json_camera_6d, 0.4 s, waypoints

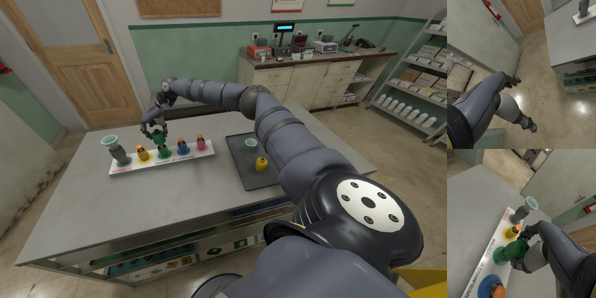R -284 -60 673, 0 71 70, -99 10 -11, 42, tips 15 15 125, 23 72 126, 6 73 126, -10 43 56, -22 42 51. L -578 331 70, 0 71 70, 65 53 -54, 96, tips 15 12 123, 21 -106 124, 4 -106 125, -13 -107 122, -28 -104 102. Base. Head -41 45. Camera 580, 0 -71 -70
{"right": {"position": [-0.284, -0.060, 0.673], "rotation": [0.148, 0.696, -0.702, -0.989, 0.102, -0.108], "gripper": 0.042, "thumb": [0.015, 0.015, 0.125], "index": [0.023, 0.072, 0.126], "middle": [0.006, 0.073, 0.126], "ring": [-0.010, 0.043, 0.056], "little": [-0.022, 0.042, 0.051]}, "left": {"position": [-0.578, 0.331, 0.070], "rotation": [0.760, -0.458, 0.462, 0.650, 0.534, -0.540], "gripper": 0.096, "thumb": [0.015, 0.012, 0.123], "index": [0.021, -0.106, 0.124], "middle": [0.004, -0.106, 0.125], "ring": [-0.013, -0.107, 0.122], "little": [-0.028, -0.104, 0.102]}, "base": [0.000, 0.000, 0.000], "head": [-0.708, 0.781]}

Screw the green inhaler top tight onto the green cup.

{"right": {"position": [-0.285, -0.058, 0.674], "rotation": [0.158, 0.728, -0.667, -0.987, 0.131, -0.090], "gripper": 0.027, "thumb": [0.016, 0.027, 0.123], "index": [0.023, 0.066, 0.125], "middle": [0.006, 0.067, 0.124], "ring": [-0.010, 0.043, 0.056], "little": [-0.021, 0.042, 0.051]}, "left": {"position": [-0.578, 0.331, 0.070], "rotation": [0.760, -0.458, 0.462, 0.650, 0.535, -0.540], "gripper": 0.096, "thumb": [0.015, 0.012, 0.123], "index": [0.021, -0.106, 0.124], "middle": [0.004, -0.106, 0.125], "ring": [-0.013, -0.107, 0.122], "little": [-0.028, -0.104, 0.102]}, "base": [0.000, 0.000, 0.000], "head": [-0.708, 0.781]}
